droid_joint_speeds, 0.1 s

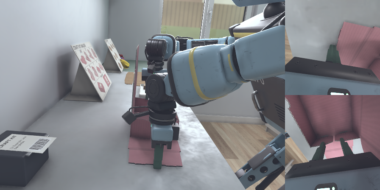R joints 111 33 -85 102 85 -93 -20, 496 -136 80, -3 0 -100, 100 -3 -3, 48. L joints 131 46 -122 103 -88 65 -128, 506 269 12, 0 1 -100, -2 -100 -1, 0. Torso joints 367. Base. Camera 573 792 343, -3 -96 -27, -100 1 6

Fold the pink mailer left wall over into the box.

[0.00, 0.01, 0.00, 0.01, 0.00, 0.00, 0.00, 0.55, -0.10, 0.33, 0.24, -0.04, 0.41, -0.21, -0.51, 1.00, 0.000, 0.000, 0.000, 0.00]
